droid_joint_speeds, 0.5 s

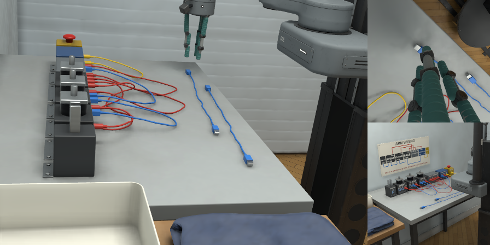R joints 57 3 35 126 -5 21 30, 302 -391 74, 0 0 -100, -100 10 0, 32. Torso joints 787. Base. Camera 751 1243 495, -24 -90 -37, -97 22 10

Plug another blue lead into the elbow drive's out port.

[-0.07, 0.05, 0.34, -0.02, 0.08, -0.36, 0.19, 0.75, 0.000, 0.000, 0.000, 0.000]
